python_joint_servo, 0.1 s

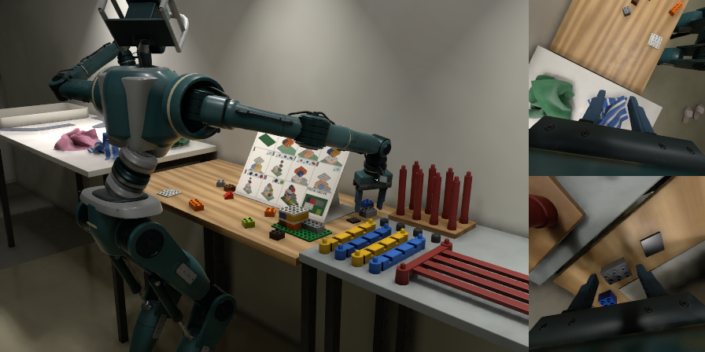R joints 72 58 -88 60 -82 70 -66, 524 -460 31, 7 16 -98, -91 43 0, 67. L joints 98 102 -70 98 114 -113 -70, 285 501 322, 9 -33 -94, -97 -24 -1, 40. Torso joints 338. Base. Camera -785 -1367 584, 66 70 -28, 73 -69 -1
right.servo_j([1.257, 1.020, -1.528, 1.054, -1.435, 1.221, -1.148])
right.gripper.move(0.067)
left.servo_j([1.714, 1.778, -1.215, 1.719, 1.990, -1.964, -1.217])
left.gripper.move(0.040)
torso.move(0.338)
base.move(0.000, 0.000, 0.000)

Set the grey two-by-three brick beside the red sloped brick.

right.servo_j([1.236, 1.008, -1.529, 1.035, -1.433, 1.200, -1.158])
